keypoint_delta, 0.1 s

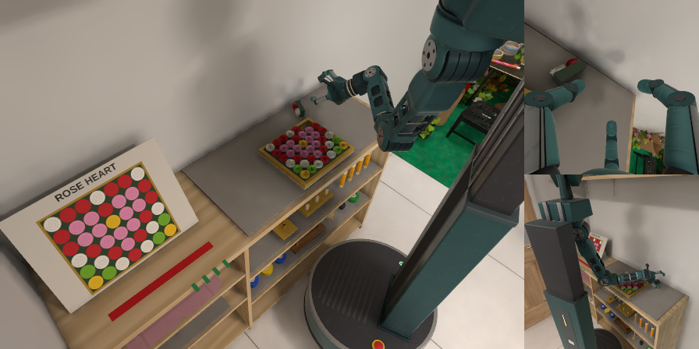R 239 857 1169, -35 56 75, 78 -27 57, 88, tips 0 -52 152, 45 26 153, -45 26 153. Base. Camera 1731, 0 76 65, 100 0 0

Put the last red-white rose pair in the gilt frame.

R487482519510528465525567455t500500500i500500500m500500500 B500500500
